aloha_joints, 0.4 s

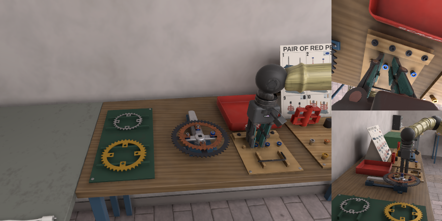R joints 128 51 59 118 111 80 -111, 635 -220 34, 0 0 -100, -18 -98 0, 24. Torso joints 431. Camera 119 229 558, 81 -20 -55, -25 -97 -2
[2.241, 0.893, 1.037, 2.053, 1.939, 1.403, -1.939, 0.22, 0.431]

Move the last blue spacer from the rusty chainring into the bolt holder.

[2.273, 0.891, 1.054, 2.036, 1.976, 1.439, -1.951, 0.26, 0.431]
